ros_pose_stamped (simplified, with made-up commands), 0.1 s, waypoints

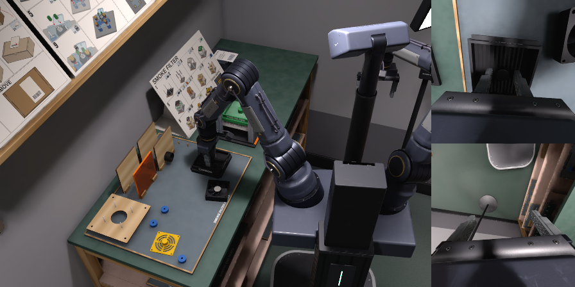R 362 -105 274, 0 0 -100, 0 100 0, 110. L 201 494 35, 0 -1 -100, -97 23 0, 42. Base. Camera -1021 200 1345, 70 15 -70, 15 -99 -7
right_pose: {position: {x: 0.3618, y: -0.1049, z: 0.2736}, orientation: {x: 0.000, y: -1.000, z: 0.000, w: 0.001}}
right_gripper: {position: 0.1100}
left_pose: {position: {x: 0.2013, y: 0.4939, z: 0.0351}, orientation: {x: 0.619, y: -0.786, z: 0.002, w: 0.002}}
left_gripper: {position: 0.0417}
base: {forward: 0.0000, left: 0.0000, turn_left: 0.000}

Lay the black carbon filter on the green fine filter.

right_pose: {position: {x: 0.3618, y: -0.1052, z: 0.2735}, orientation: {x: 0.000, y: -1.000, z: 0.000, w: 0.000}}
left_pose: {position: {x: 0.2014, y: 0.4939, z: 0.0356}, orientation: {x: 0.615, y: -0.789, z: 0.002, w: 0.002}}
left_gripper: {position: 0.0017}
base: {forward: 0.0001, left: 0.0001, turn_left: -0.001}
